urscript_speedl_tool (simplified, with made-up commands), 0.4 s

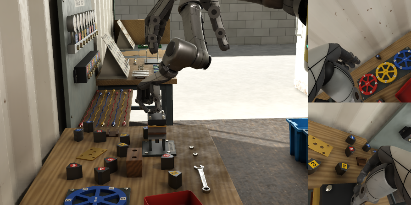R -23 376 1324, 0 100 1, -84 -1 55, 1, tips 17 37 122, 19 61 124, 7 47 80, -11 44 71. L 60 84 729, 0 100 0, 100 0 2, 104, tips 9 10 133, 25 -112 135, 6 -113 135, -11 -113 131. Base. Camera 1349, 0 25 97, 100 2 0

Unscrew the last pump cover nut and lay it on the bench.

right: speedl(in_tool([-0.001, 0.005, 0.000, 0.00, 0.02, -2.08]), a=5)
right: rq_move(255)
right: set_thumb([0.002, 0.003, 0.000])
right: set_index([0.000, 0.000, 0.000])
right: set_middle([0.001, -0.001, -0.010])
right: set_ring([0.000, 0.000, -0.007])
left: speedl(in_tool([0.003, 0.001, -0.001, 0.00, 0.00, 0.00]), a=5)
left: rq_move(0)
left: set_thumb([0.000, 0.000, 0.000])
left: set_index([0.000, 0.000, 0.000])
left: set_middle([0.000, 0.000, 0.000])
left: set_ring([0.000, 0.000, 0.000])
set_base([0.000, 0.000, 0.000])
